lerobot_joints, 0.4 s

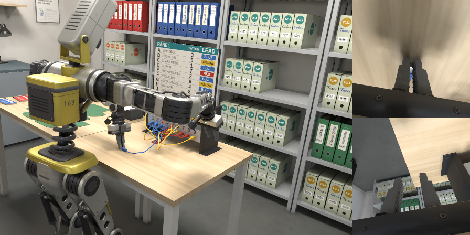R joints 89 109 -96 121 74 -57 27, 361 -484 186, 49 -8 -87, 17 98 0, 29. L joints 80 21 -114 105 79 -52 -22, 331 0 16, -9 -24 -97, 95 -33 0, 7. Torso joints 442. Base. Camera -805 -940 647, 84 46 -30, 50 -86 7
{"right_j1.pos": 89.3, "right_j2.pos": 108.5, "right_j3.pos": -95.6, "right_j4.pos": 121.2, "right_j5.pos": 73.9, "right_j6.pos": -57.2, "right_j7.pos": 27.3, "right_grip.pos": 26, "left_j1.pos": 80.3, "left_j2.pos": 20.8, "left_j3.pos": -114.5, "left_j4.pos": 105.0, "left_j5.pos": 79.0, "left_j6.pos": -52.0, "left_j7.pos": -22.4, "left_grip.pos": 6, "t1.pos": 442.1, "forward.pos": 0.0, "left.pos": 0.0, "turn_left.pos": 0.0}

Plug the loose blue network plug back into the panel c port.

{"right_j1.pos": 89.2, "right_j2.pos": 106.8, "right_j3.pos": -94.3, "right_j4.pos": 124.5, "right_j5.pos": 74.1, "right_j6.pos": -58.0, "right_j7.pos": 29.3, "right_grip.pos": 25, "left_j1.pos": 83.3, "left_j2.pos": 22.8, "left_j3.pos": -112.8, "left_j4.pos": 109.3, "left_j5.pos": 79.3, "left_j6.pos": -53.6, "left_j7.pos": -20.9, "left_grip.pos": 0, "t1.pos": 442.1, "forward.pos": 0.0, "left.pos": -0.1, "turn_left.pos": 0.0}
